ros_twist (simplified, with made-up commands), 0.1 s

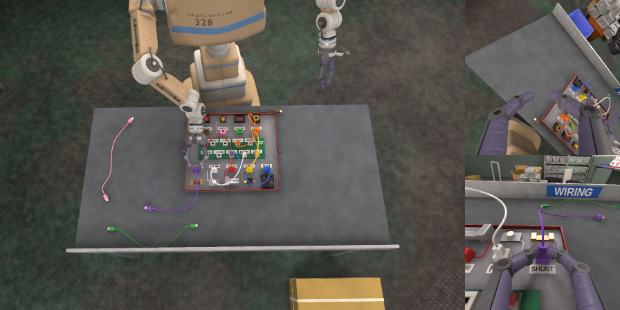R 621 -199 48, 86 -17 -48, -19 -98 -1, 8, tips 0 -12 146, 0 12 146. L 463 353 284, 59 -2 -81, 53 -74 41, 27, tips 0 22 146, 0 -22 147. Base. Camera 1092 -125 1437, -33 6 -94, 19 98 0

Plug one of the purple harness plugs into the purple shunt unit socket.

right_twist: {linear: {x: -0.001, y: -0.009, z: -0.022}, angular: {x: 0.00, y: 0.00, z: 0.00}}
right_gripper: {position: 0.000}
right_thumb: {thumb_x: 0.000, thumb_y: 0.020, thumb_z: -0.030}
right_index: {index_x: 0.000, index_y: -0.032, index_z: -0.034}
left_twist: {linear: {x: 0.000, y: 0.000, z: 0.000}, angular: {x: 0.00, y: 0.00, z: 0.00}}
left_gripper: {position: 0.027}
left_thumb: {thumb_x: 0.000, thumb_y: 0.000, thumb_z: 0.000}
left_index: {index_x: 0.000, index_y: 0.000, index_z: 0.000}
cmd_vel: {linear: {x: 0.000, y: 0.000}, angular: {z: 0.00}}
